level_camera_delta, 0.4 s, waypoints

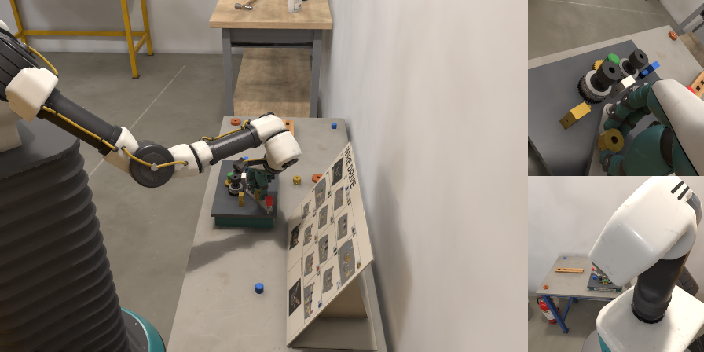R -16 811 1092, -3 100 1, -40 -2 92, 18, tips 14 30 124, 24 64 125, 6 63 124, -9 40 64, -21 39 57. Base. Camera 1696, 0 57 82, 100 0 0

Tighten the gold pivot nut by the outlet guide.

R498500500500580500485t503517494i498490497m501492497r500500495l500500497 B500500500
